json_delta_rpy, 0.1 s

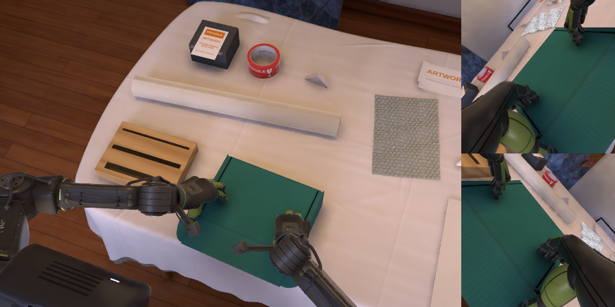R 457 -152 94, 0 0 -100, 96 28 0, 86, tips 16 -4 124, 21 97 125, 5 97 125, -13 97 122, -27 97 106. L 473 49 95, 1 -1 -100, -90 44 -1, 85, tips 16 3 125, 20 -96 126, 4 -98 125, -13 -97 122, -28 -98 106. Base. Camera -55 -309 1353, 47 24 -85, 36 -93 -7

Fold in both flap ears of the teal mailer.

{"right": {"position": {"x": 0.4, "y": -4.8, "z": -1.2}, "rotation": {"roll": 0.8, "pitch": -1.2, "yaw": 2.9}, "grip": 0.89, "thumb": {"thumb_x": 0.2, "thumb_y": 1.0, "thumb_z": 0.0}, "middle": {"middle_x": -0.2, "middle_y": -0.1, "middle_z": 1.0}}, "left": {"position": {"x": 1.3, "y": 5.2, "z": -0.6}, "rotation": {"roll": -0.5, "pitch": -1.3, "yaw": -3.0}, "middle": {"middle_x": 0.0, "middle_y": 1.4, "middle_z": -0.8}}}
